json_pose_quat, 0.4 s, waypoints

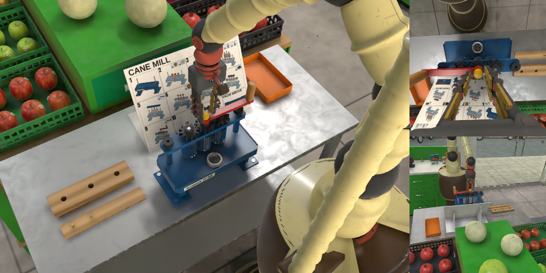R 483 97 277, 0 -1 -100, 4 100 -1, 36. Base. Camera -172 575 1233, 48 -36 -80, -56 -83 3
{"arm": {"position": [0.483, 0.097, 0.277], "rotation": [0.000, 0.020, 1.000, -0.003], "gripper": 0.036}, "base": [0.000, 0.000, 0.000]}

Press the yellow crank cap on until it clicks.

{"arm": {"position": [0.483, 0.096, 0.290], "rotation": [-0.001, 0.020, 1.000, -0.003], "gripper": 0.040}}
